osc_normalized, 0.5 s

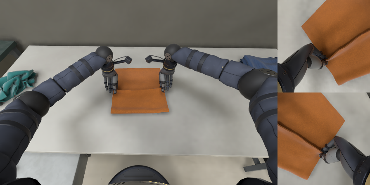R 566 -133 835, -57 -3 -82, 82 4 -57, 0, tips 18 38 124, 22 51 126, 7 46 124, -13 47 122, -28 49 109. L 551 130 835, -57 -3 -82, -82 -4 57, 0, tips 17 -40 125, 22 -52 126, 3 -45 124, -12 -47 121, -28 -49 110. Base. Head 0 54. Camera 123 0 1408, 59 0 -81, 0 -100 0

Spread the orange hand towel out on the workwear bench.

[0.051, 0.006, 0.042, 0.000, 0.000, 0.000, 1.00, -0.014, -0.116, 0.072, 0.010, 0.100, 0.050, 0.003, 0.061, 0.025, 0.000, 0.047, 0.000, -0.019, 0.045, 0.006, 0.051, 0.012, 0.042, 0.000, -0.001, 0.014, 1.00, -0.018, 0.124, 0.081, 0.017, -0.112, 0.063, -0.005, -0.065, 0.027, -0.006, -0.049, 0.006, -0.007, -0.044, 0.006, 0.000, 0.000, 0.000, 0.000, 0.000]
